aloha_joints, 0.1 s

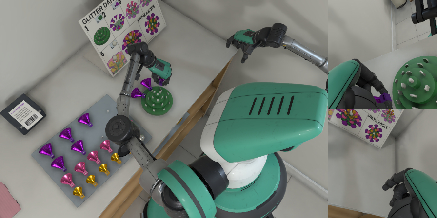R joints 105 103 -66 138 -92 80 -143, 388 -332 1032, -1 -1 -100, 100 -1 -1, 52, tips 15 1 125, 15 92 126, 6 43 74, -10 40 66, -22 39 59. L joints 87 7 -70 58 106 -94 -90, 513 -60 873, 5 -6 -100, 76 65 0, 2, tips 15 -34 124, 16 -58 125, 7 -45 63, -10 -42 56, -22 -42 51. Torso joints 190. Camera 27 384 1938, 31 -32 -89, -59 -80 8
[1.514, 0.125, -1.230, 1.021, 1.845, -1.632, -1.573, 0.02, 0.015, -0.034, 0.124, 0.016, -0.058, 0.125, 0.007, -0.045, 0.063, -0.010, -0.042, 0.056, -0.022, -0.042, 0.051, 1.828, 1.792, -1.149, 2.401, -1.601, 1.395, -2.503, 0.54, 0.015, 0.001, 0.125, 0.015, 0.092, 0.126, 0.006, 0.043, 0.074, -0.010, 0.040, 0.066, -0.022, 0.039, 0.059, 0.190]

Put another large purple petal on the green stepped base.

[1.485, 0.127, -1.237, 1.022, 1.825, -1.607, -1.590, 0.00, 0.016, -0.045, 0.121, 0.018, -0.048, 0.122, 0.007, -0.045, 0.063, -0.010, -0.042, 0.056, -0.022, -0.042, 0.051, 1.828, 1.794, -1.149, 2.401, -1.600, 1.394, -2.504, 0.54, 0.015, 0.001, 0.124, 0.015, 0.092, 0.126, 0.006, 0.043, 0.075, -0.010, 0.040, 0.066, -0.021, 0.039, 0.060, 0.190]
